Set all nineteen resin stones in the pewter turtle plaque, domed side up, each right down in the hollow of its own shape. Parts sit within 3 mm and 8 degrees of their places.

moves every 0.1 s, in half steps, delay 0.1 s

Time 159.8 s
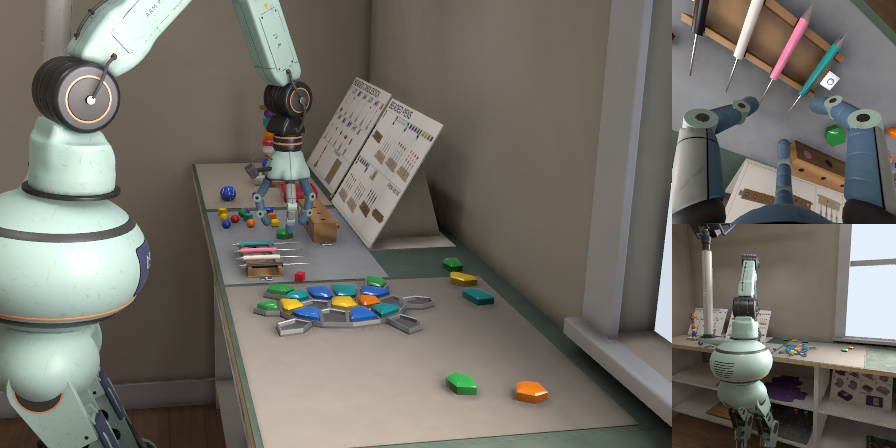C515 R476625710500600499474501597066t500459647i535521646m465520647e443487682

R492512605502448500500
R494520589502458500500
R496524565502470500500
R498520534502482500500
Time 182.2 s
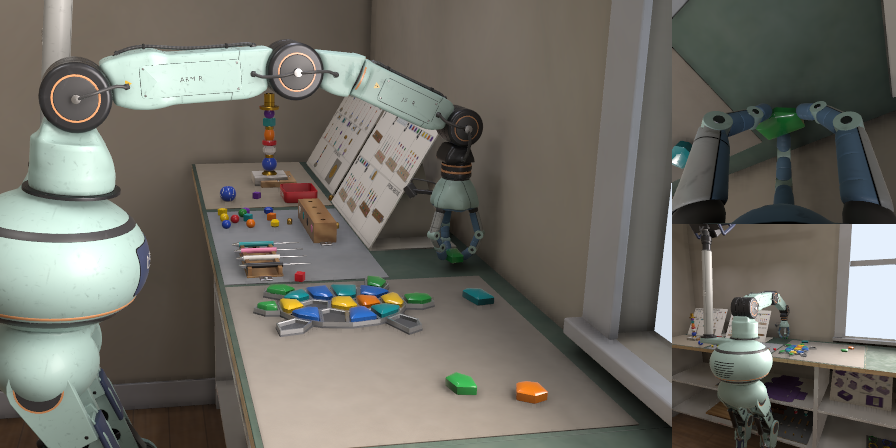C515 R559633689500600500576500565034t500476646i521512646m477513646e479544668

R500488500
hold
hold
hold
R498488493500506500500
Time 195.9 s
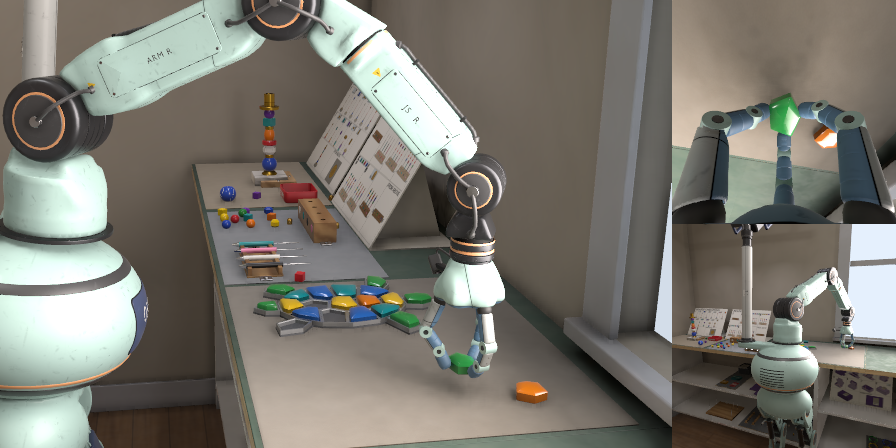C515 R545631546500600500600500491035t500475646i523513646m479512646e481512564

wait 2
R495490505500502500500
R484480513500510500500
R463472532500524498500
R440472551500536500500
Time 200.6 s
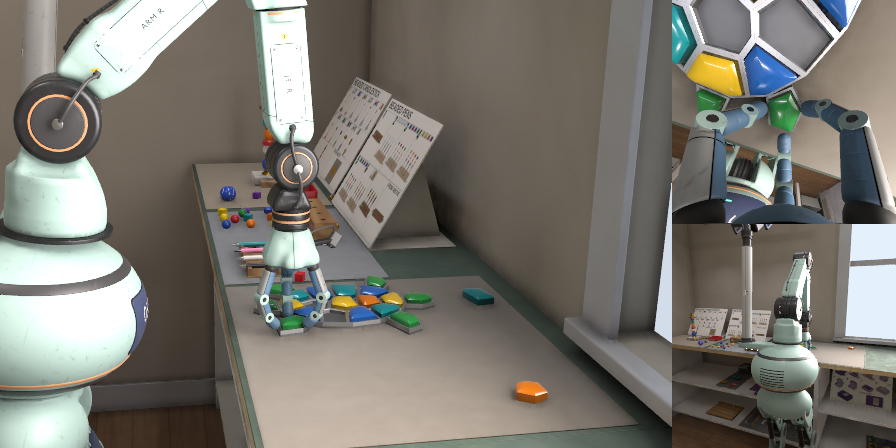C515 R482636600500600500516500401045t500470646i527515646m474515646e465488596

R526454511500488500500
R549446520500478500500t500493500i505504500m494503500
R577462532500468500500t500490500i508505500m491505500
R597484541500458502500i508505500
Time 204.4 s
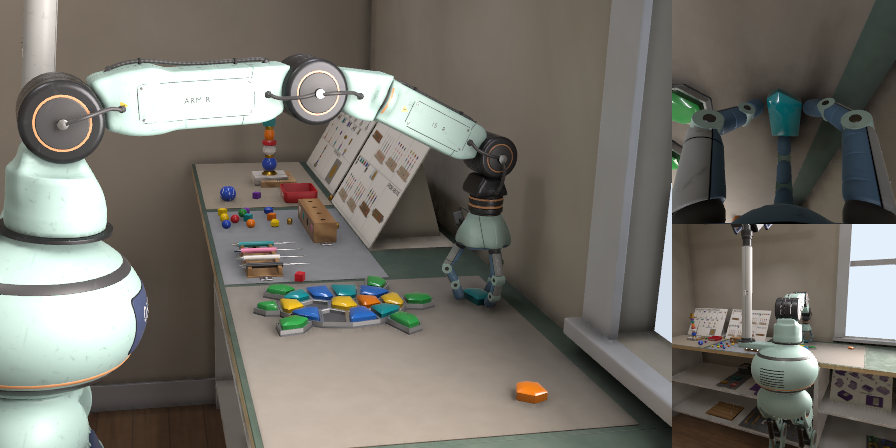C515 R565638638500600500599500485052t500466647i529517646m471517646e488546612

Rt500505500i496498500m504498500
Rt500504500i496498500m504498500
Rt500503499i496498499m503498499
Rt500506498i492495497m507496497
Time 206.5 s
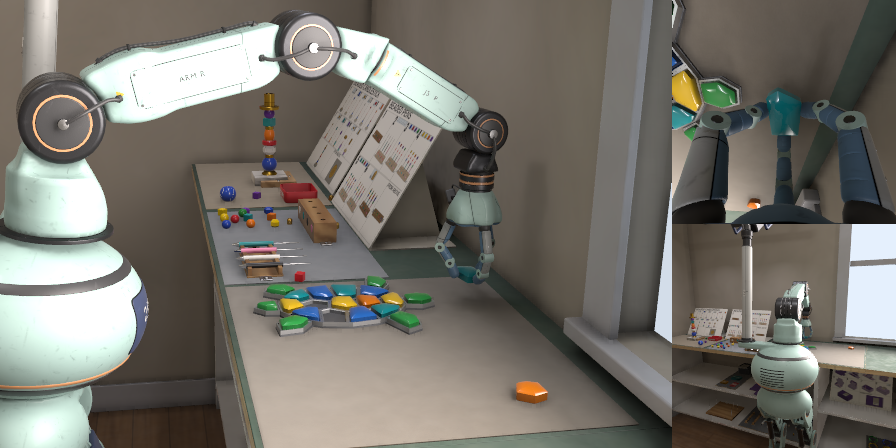C515 R558627635500600500598500480039t500473647i524514646m477514646e485529610

R392494452500516500500
R390500452500516502500
R390500452500516502500
R388502453500516502500
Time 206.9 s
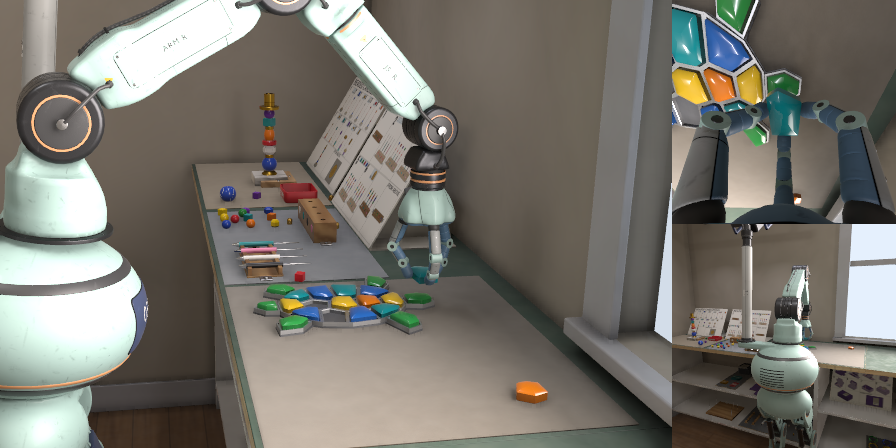C515 R536625625501600500595499469039t500473647i524514646m477514646e476505606

R388502453499516504500
R390508452499516504500
R396516453500514502500
R415526462500512502500
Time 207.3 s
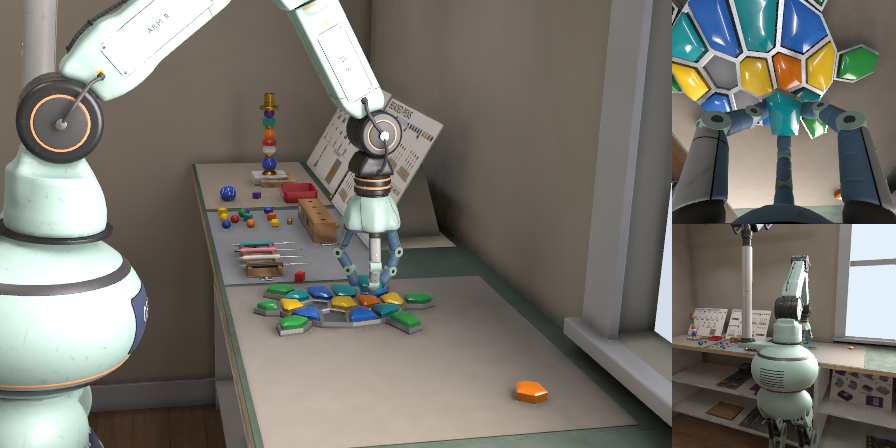C515 R512626615501600500591499458039t500473647i524514646m477514646e467492601

R436532474500510502500
R467528485
R485518492
hold
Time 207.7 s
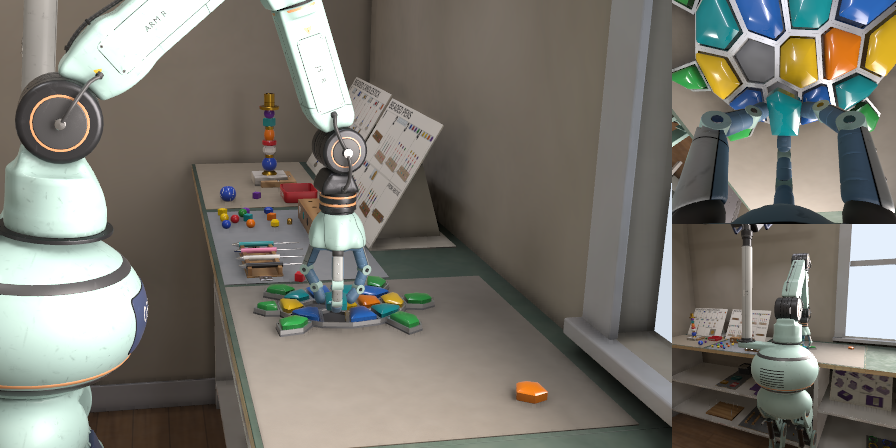C515 R501632610501600500588500453039t500473647i524514646m477514646e465490600

R500502500
hold
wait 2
R500502500i492494497m508497497
R500504500500502500500
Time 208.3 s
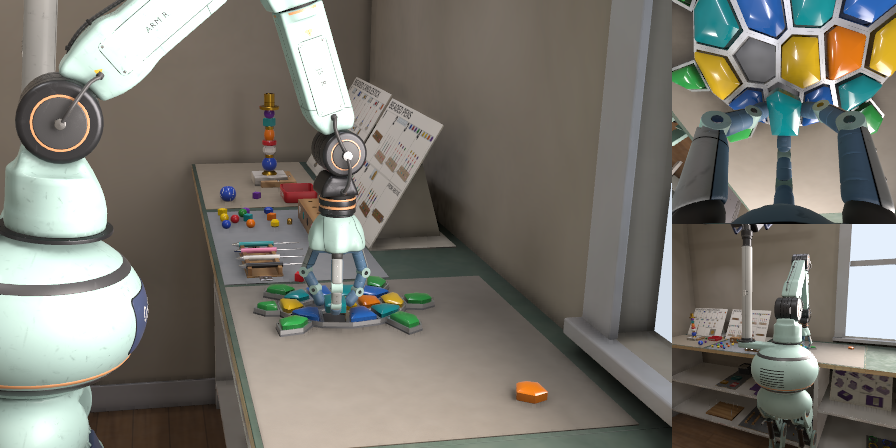C515 R501633610500600500588500453039t500473647i524514646m477514646e466491600

R500506502
R500506500
R500506500
R500506500t500505498i494496498m505497498
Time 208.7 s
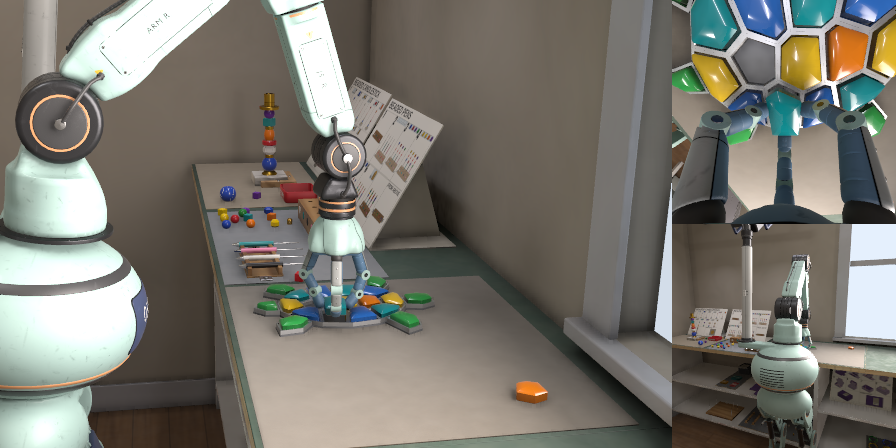C515 R500634610500600500588500453039t500473647i525514646m477514646e467491600

Rt500502499i498499499m502499499
Rt500499500i501501500m499501500
Rt500497500i503502500m497502500
Rt500496500i503502500m497502500
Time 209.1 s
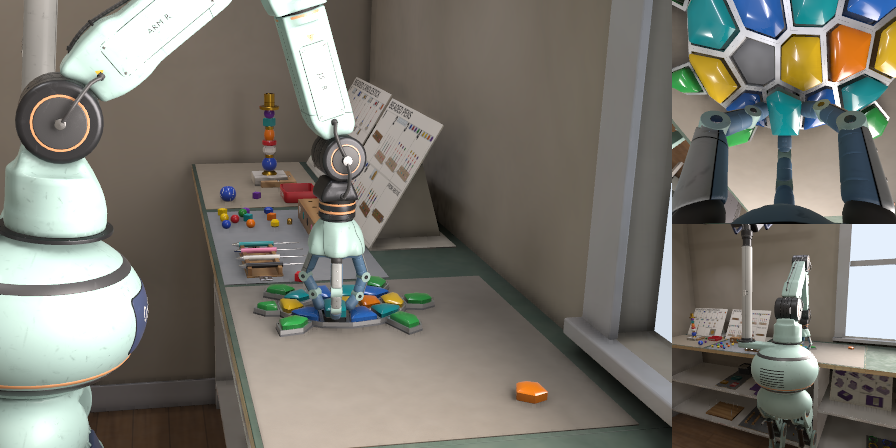C515 R500635610500600500588500453040t500473647i526514646m477514646e467492600

hold
hold
Rt500497500i503501500
Rt500496501
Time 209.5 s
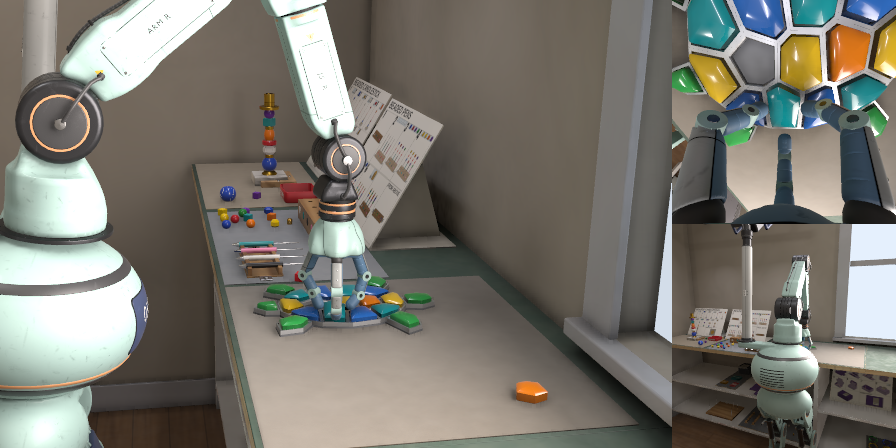C515 R500635610500600500588500453045t500471646i527515646m474516646e467492600

Ri503502501
Rt500496501i503502501
hold
hold
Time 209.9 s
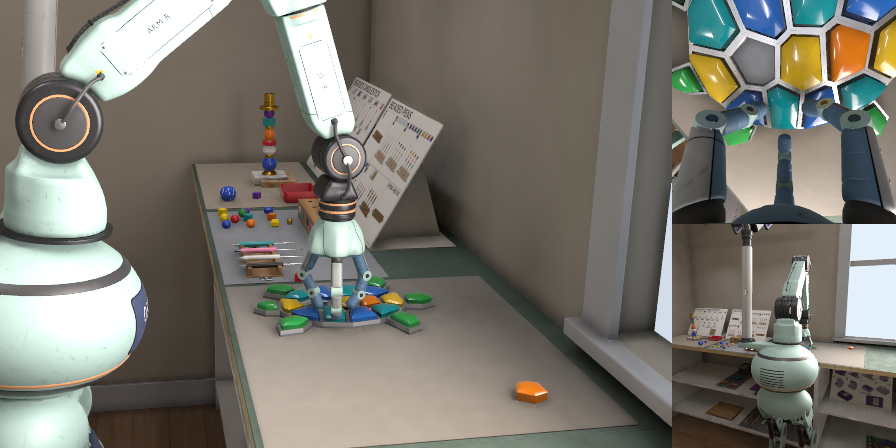C515 R500634610500600500588500452047t500469646i528515646m474516646e467492600

hold
Rt500497501
hold
Ri503502501
Rt500496501
R500496498
R503482495i503503501
R516466484t500499500i500501500
R536456462t500502500i498499500m499500500
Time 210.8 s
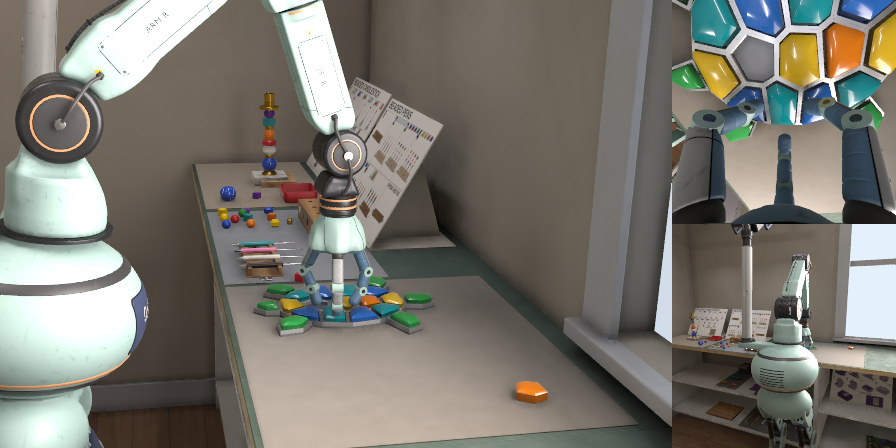C515 R501632609500600500588500453052t500465647i531517647m474516646e466491600

R556462440t500494499i505503499m491504500
R573480423500498500500i505503500
R582494418
R586500412
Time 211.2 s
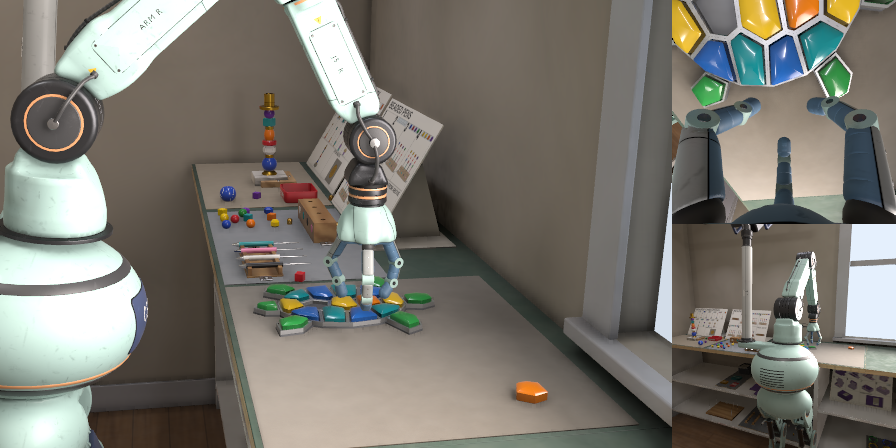C515 R514625595500600500588500453062t500460646i534519647m467519646e466489591

R584502412500498500500
R583502414
R583500414
R584500412
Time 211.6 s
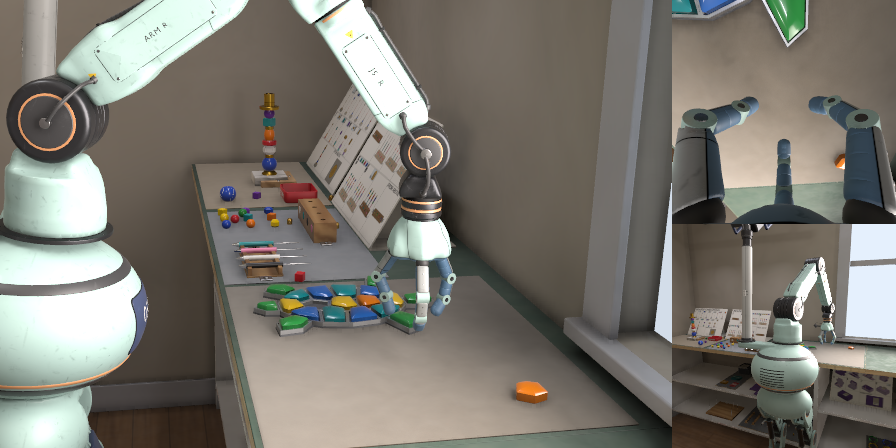C515 R533625576499600501589501454066t500459646i535520647m465520646e474497581

R586502410498498500500
R586502410
R583502414499498498500
R583506414
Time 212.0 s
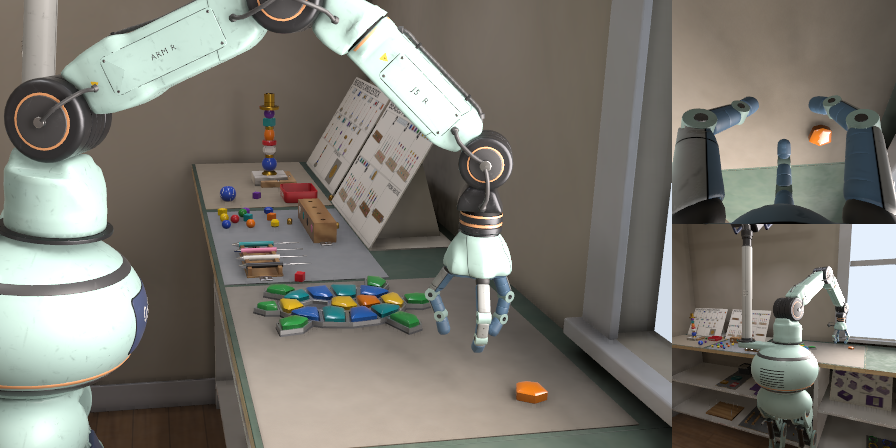C515 R551625556499600500589501455066t500459646i535520647m465520646e481510571

R575514422
R564524435
R544524455
R524518479
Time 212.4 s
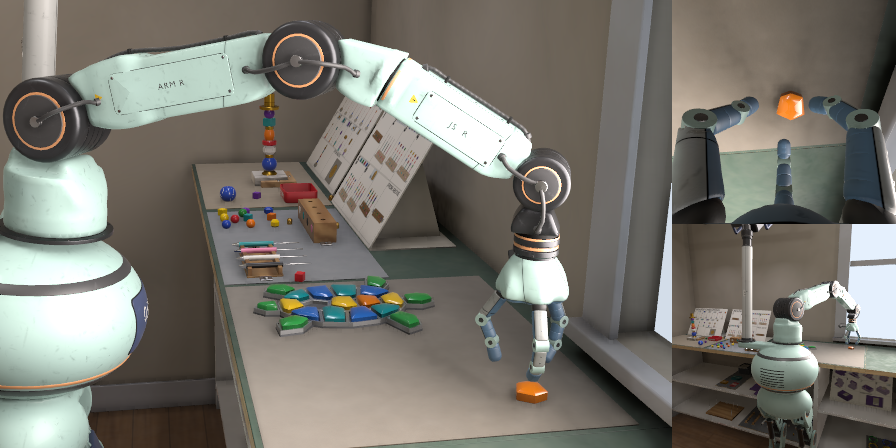C515 R566629541499600500590501456066t500459646i535520647m465520646e488530562

R508508494500498498500
hold
R502502500
hold
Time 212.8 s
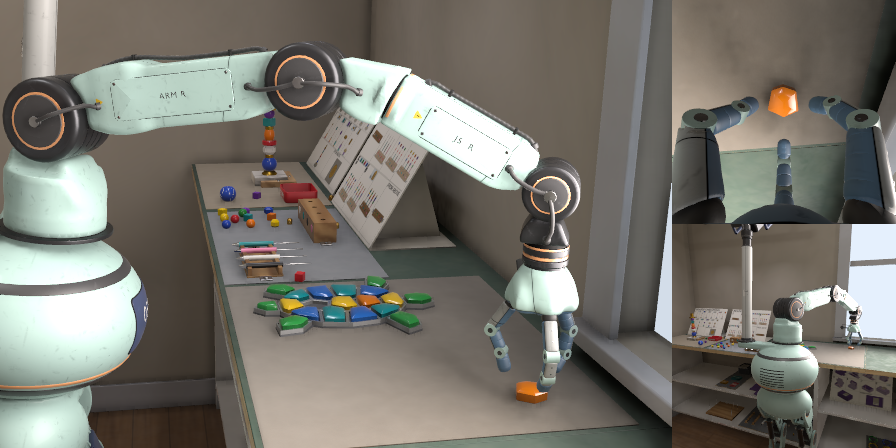C515 R567631539500600501590500456066t500459646i535520647m465520646e489537560

hold
hold
R498500501500506500500t500504501i497498500m503498501
R498500501500516500500t500502500i495498499m504498500
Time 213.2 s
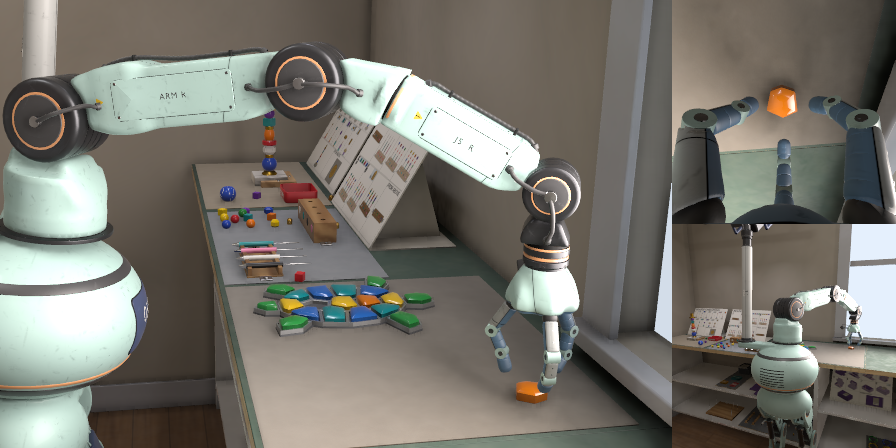C515 R568631539500600500590500456066t500459646i535520647m465520646e489537560

R499502506500536500500t500503500i497499500m503498500
R500504508498552500500t500503499i495497499m504498499
R498508510498560500500t500500501i500499500m501500500
R498512510500560500500t500501500i501500500
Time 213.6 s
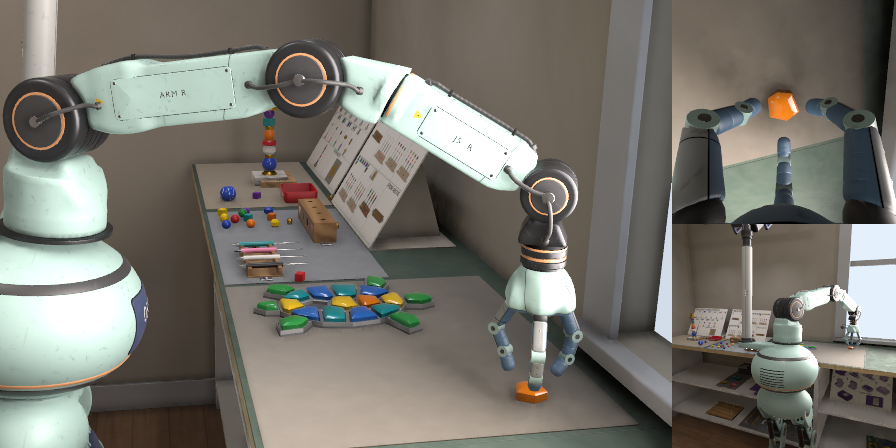C515 R567632541500600500573500431057t500463646i530518646m469518646e489536561

R499510506500542500500m499501500
R500508502500524500500i500501500m500499500
R500516502500510500500t500504499i495497499m504497499
R500528500t500503500i498499500m502499500
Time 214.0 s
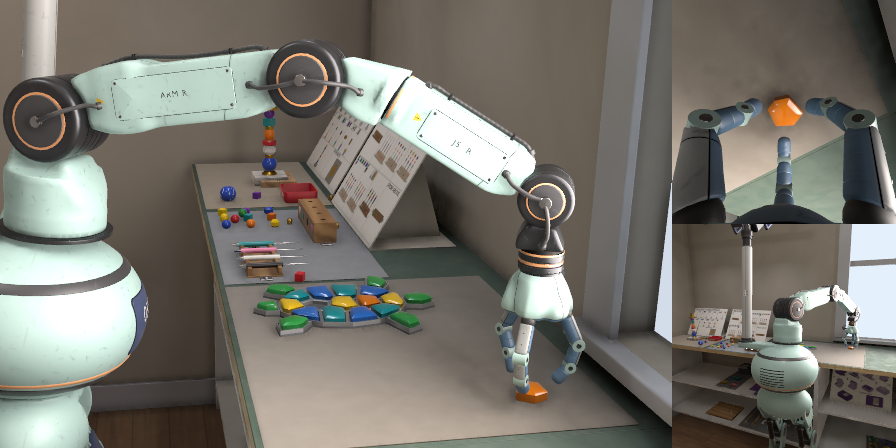C515 R567634542500600500551500414057t500463646i531518646m469518646e489536561

R500526500i496498499m504498499
R500518500t500503501i497499501m503499501
R500508500t500502500i500500501m500500501
Rt500504499i496497499m504497499
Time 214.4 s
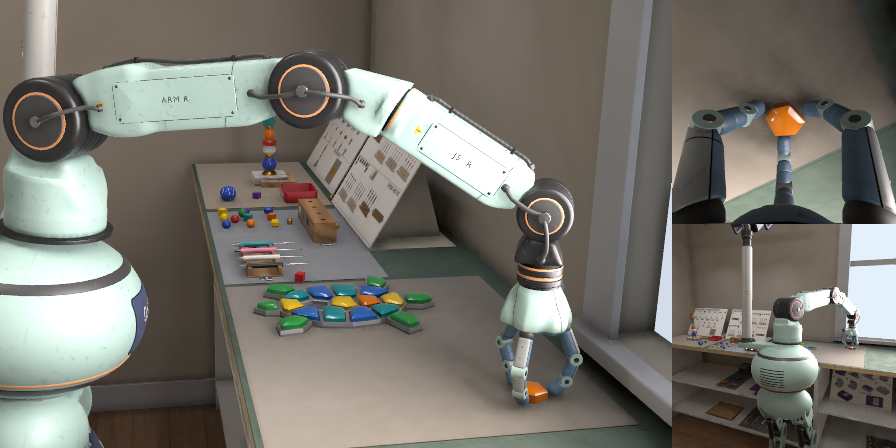C515 R567639542500600500551500414049t500467647i527516646m472516646e490540561

Rt500507498i491495497m509495497
hold
Rt500505499
Rt500504499i495497499m505497499
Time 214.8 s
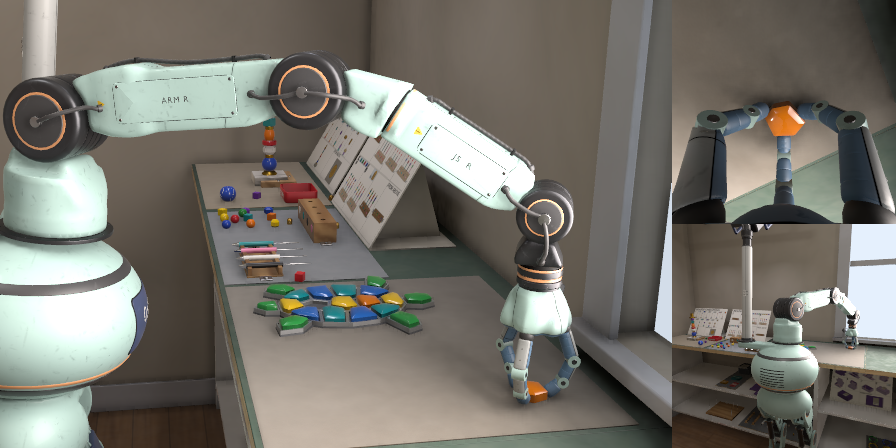C515 R567639542500600500551500414038t500472645i523513645m477513645e490540561

R500494500
R500486500
R500474500m506497498
R500468500
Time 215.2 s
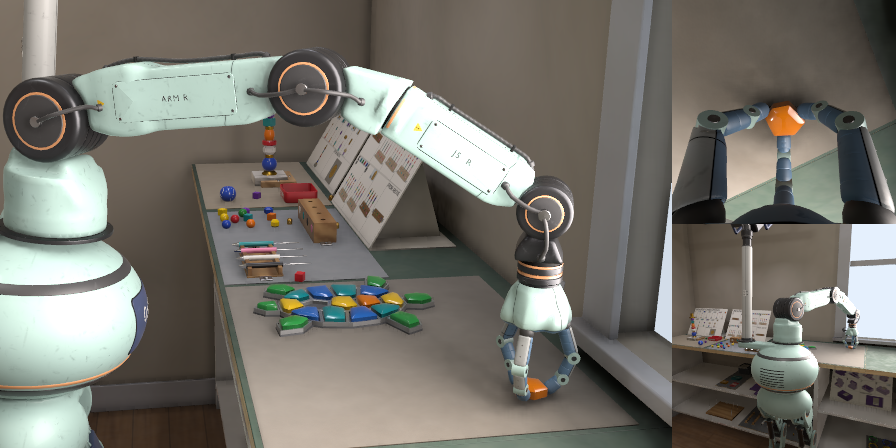C515 R567637542500600500551500414038t500472645i523513645m477513645e490539561

R500472500
R500480500
R500488500
hold
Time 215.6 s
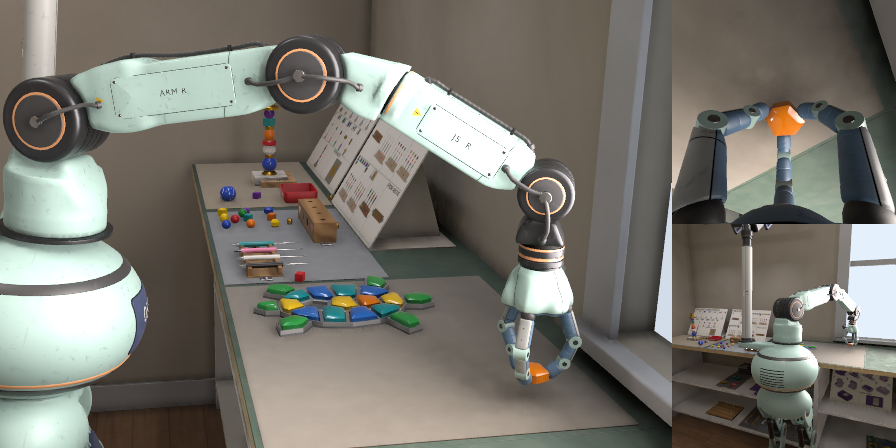C515 R567631542501600500551500414038t500472645i523513645m477513645e489535561

hold
hold
R495488505500494500500
R486478513500484500500
R471470532500464500500
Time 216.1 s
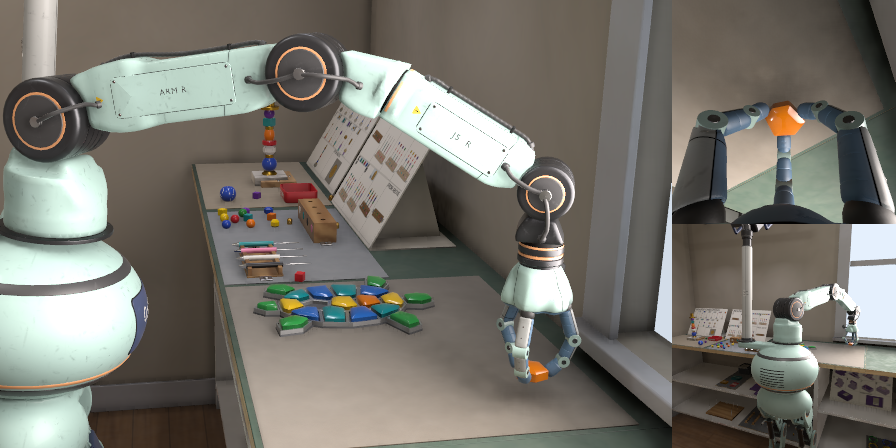C515 R566630542500600500553500415038t500472645i523513645m477513645e489533562

R454474550500442500500
R443482564500428500500
R437492571501420502500
R436498573501418502500
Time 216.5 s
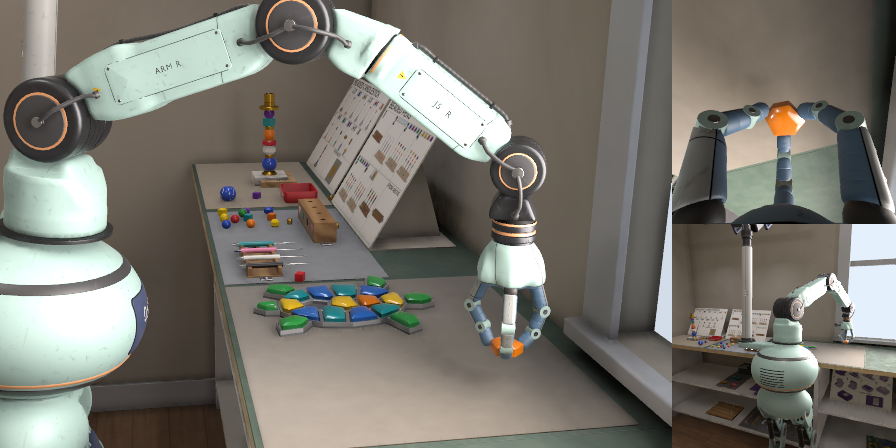C515 R558625552501600500581499441038t500472645i523513645m477513645e484517567

R435500572500416500500
R435500570500416500500
R435500572501416502500
R435500572501416502500
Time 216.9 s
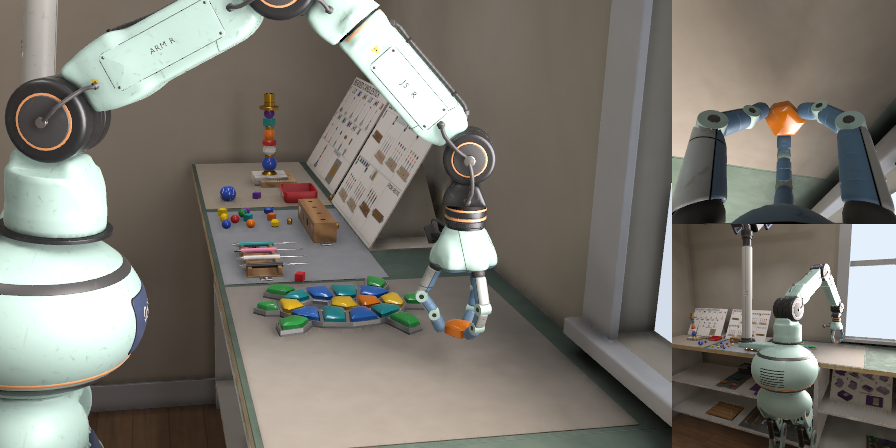C515 R544625568501600500600499500038t500472645i523513645m477513645e479504576

R435500570502418500500
R435498570502418500500
R435498572500416502500
R435500572500416502500
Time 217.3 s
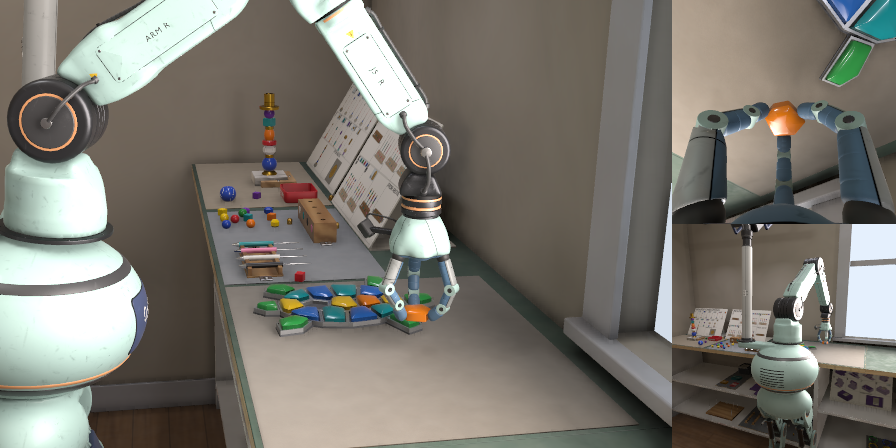C515 R530625583501600500581499559038t500472645i523513645m477513645e473496584

R437500571501416502500
R437500569502418500500
R437500571502418500500
R435500572500416500500
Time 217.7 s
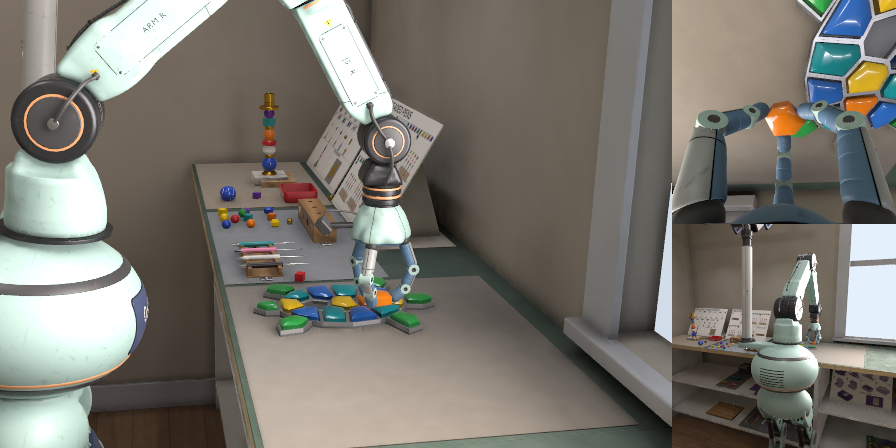C515 R516625599500600500530500595038t500472645i523513645m477513645e467490592

R435500572500416500500i494498498m505496498
R435506570501416502500
R438514567501420502500
R449526555502434500500
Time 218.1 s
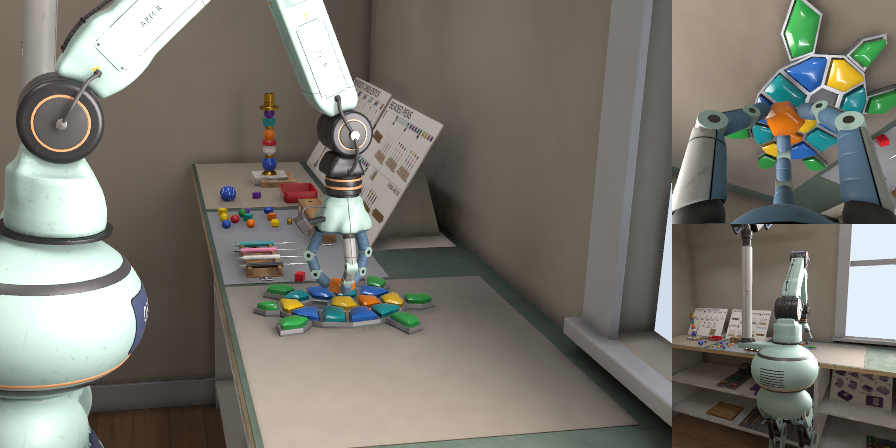C515 R501626615500600500468500595038t500472645i522513645m477513645e462487601

R460534544502450500500
R477528525500472502500
R491516510500488500500
R498508501
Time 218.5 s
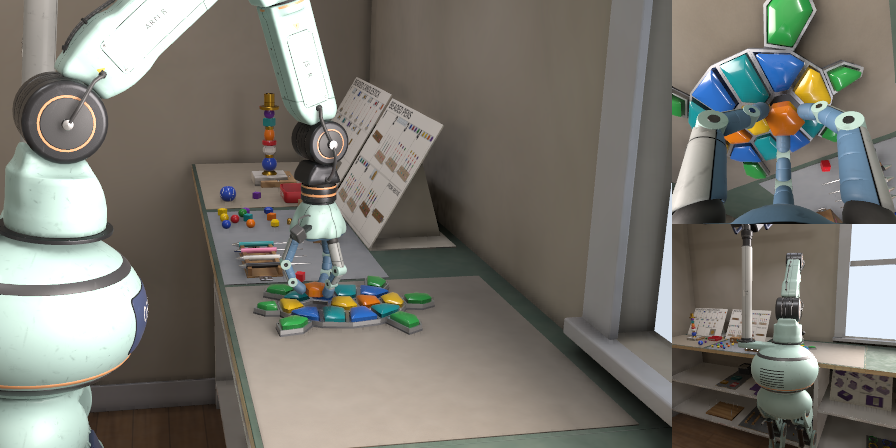C515 R493632625500600500435500576038t500472645i522513645m477513645e461489609

hold
hold
hold
Ri495497498m506498498
hold
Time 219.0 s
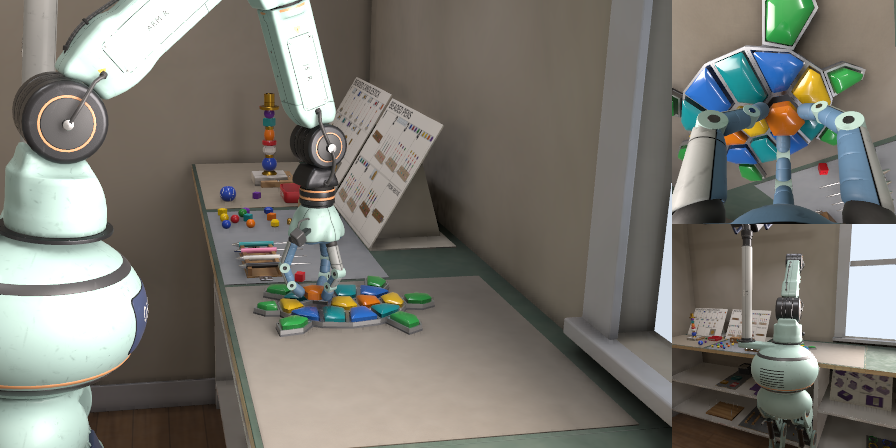C515 R492633625500600500434500575038t500472645i522513645m477513645e462490609

hold
R502502500
R504506499
R502506499
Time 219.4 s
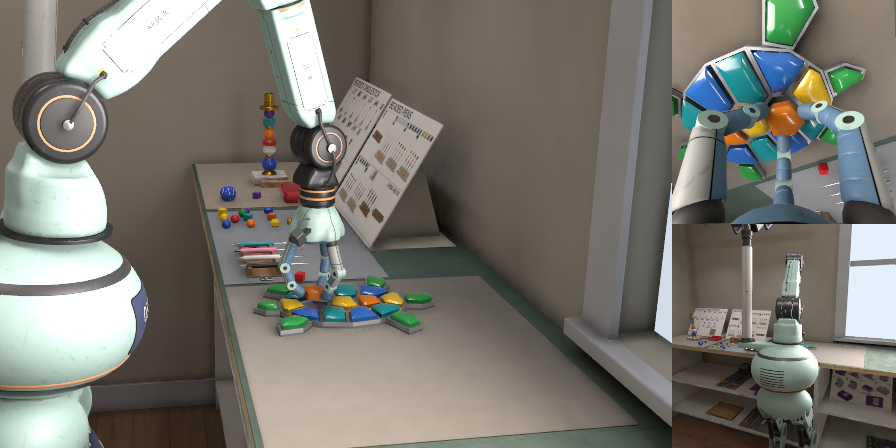C515 R492633625500600500434500575038t500472645i522513645m477513645e462490609

R502506500
R500506500
R500506500t500503500i496498499m504498499
Rt500501500i499499500m501499500
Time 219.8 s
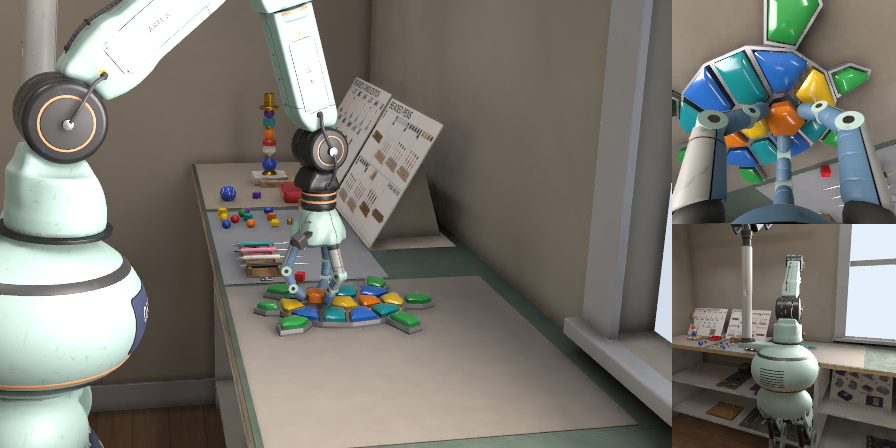C515 R493634625500600500434500575038t500472645i522513645m477513645e463491609

Rt500499500i501501500m499501500
Rt500497500i503502500m497502500
hold
hold
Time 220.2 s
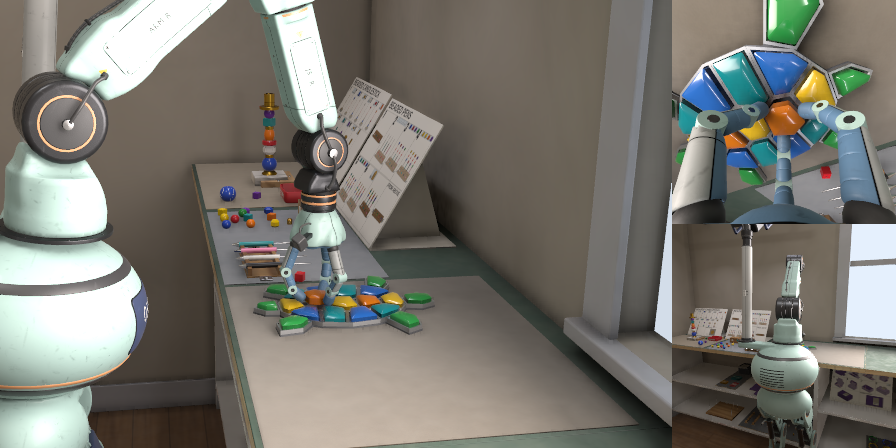C515 R493635625500600500434500575041t500471646i524514646m476514646e463491609

Rt500498500
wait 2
Rt500498500
hold
Rt500498500
hold
R500498500
R500486500
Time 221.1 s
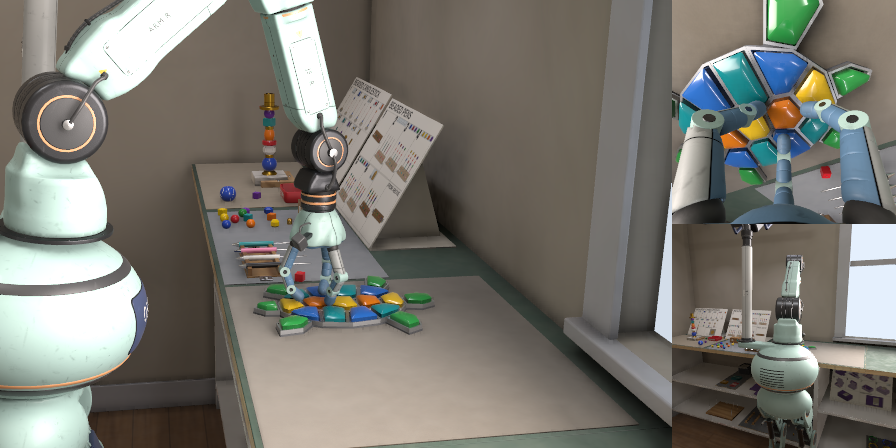C515 R493635625500600500434500575045t500468645i526515646m474515646e463491609

R501470502i502501500m499501500
R504444507t500500501m498501501
R507424514t500493501i508504501m493504501
R510414519t500481501i518510501m483510501
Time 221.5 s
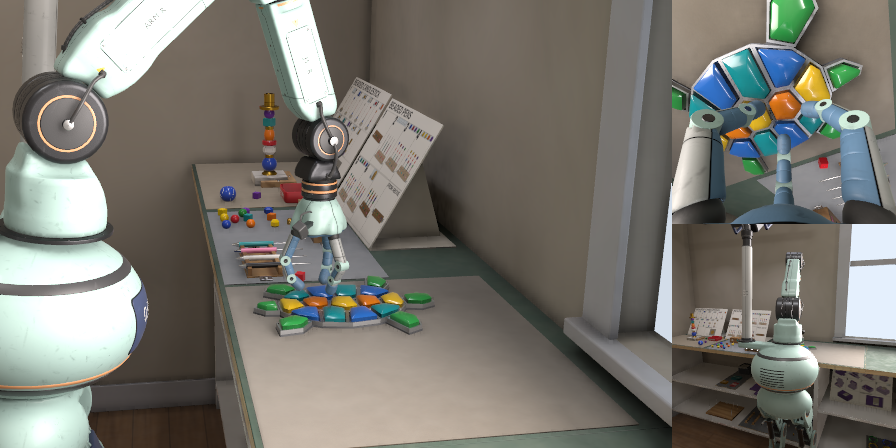C515 R493628625500600500434500575047t500467646i527515646m473516646e459487608

R511414521t500478500i520512500m480512500
R513414522t500483500i516509500
R515422522
R515446524i504502500
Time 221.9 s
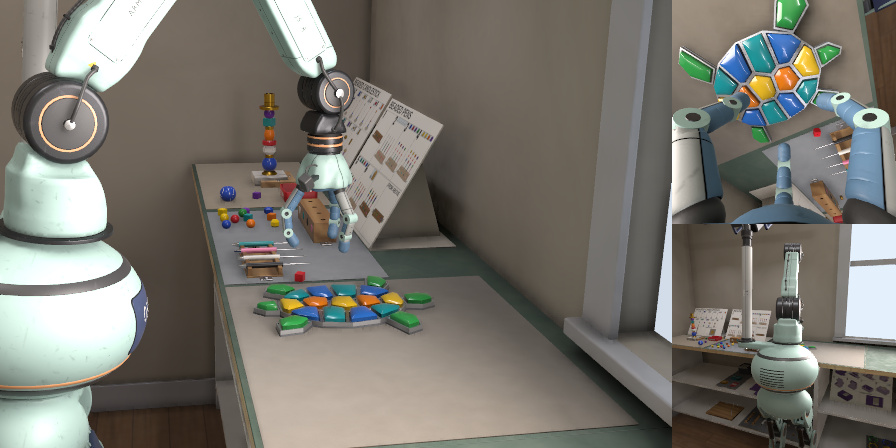C515 R496609630501600500434500575089t500447646i545526647m455526647e448477604

R515472524
R513490524
R513498522
R513502522
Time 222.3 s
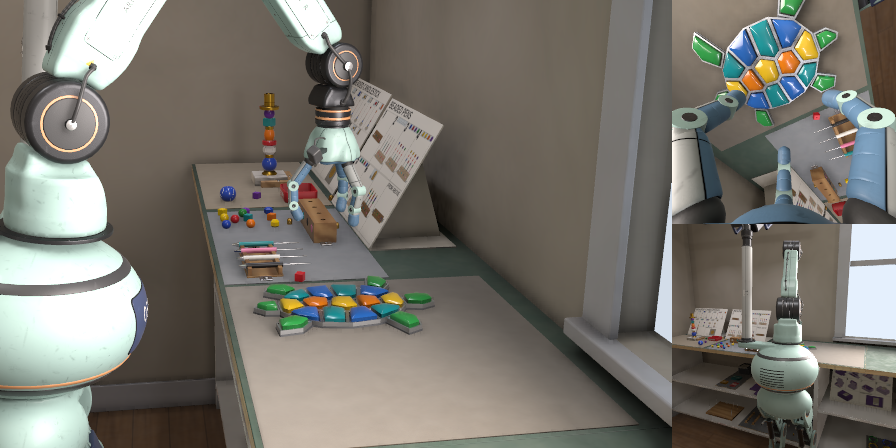C515 R499601635500600500434500575096t500444647i548528647m452528646e446476604

R513502522
R512500519
R509500515
hold
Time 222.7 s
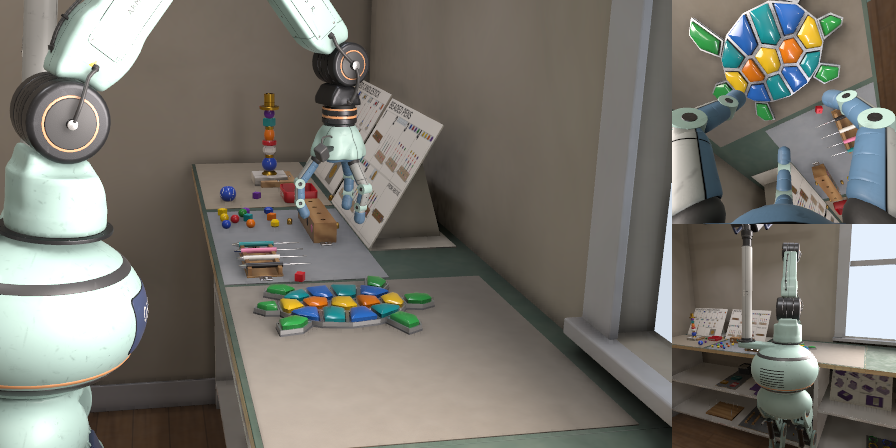C515 R501601639500600500434500575096t500444647i548528647m452528646e448478607

R501500502
hold
hold
hold
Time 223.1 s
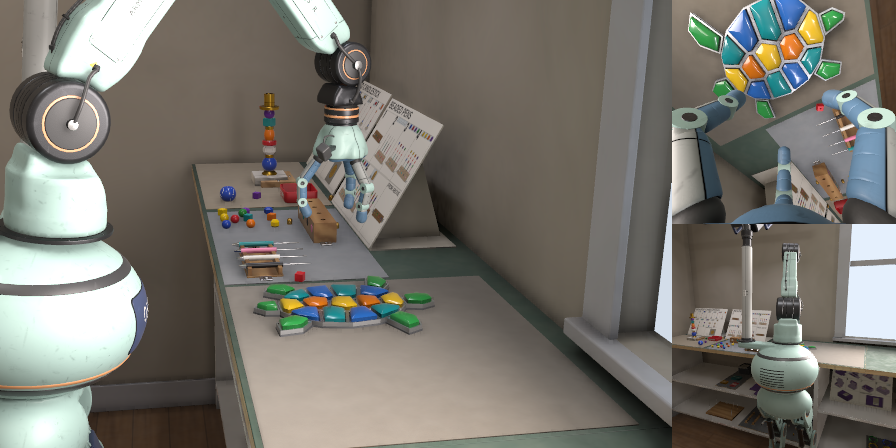C515 R502601641500600500434500575096t500444647i548528647m452528646e448478607

hold
hold
hold
hold
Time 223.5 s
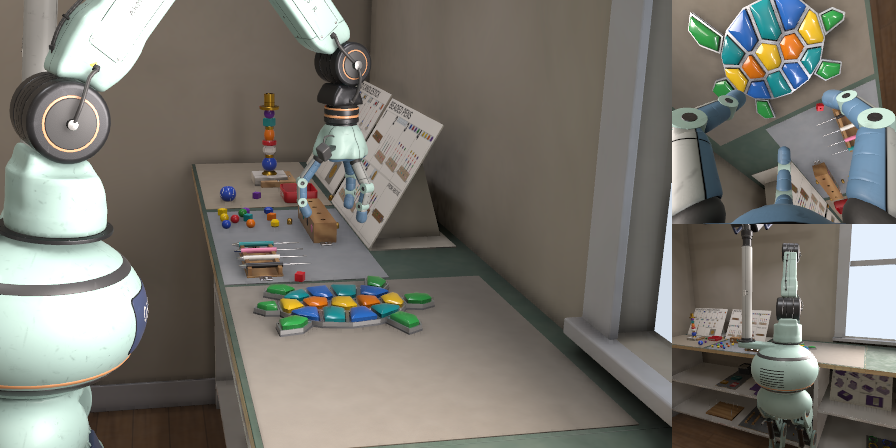C515 R502601641500600500434500575096t500444647i548528647m452528646e448478607

done
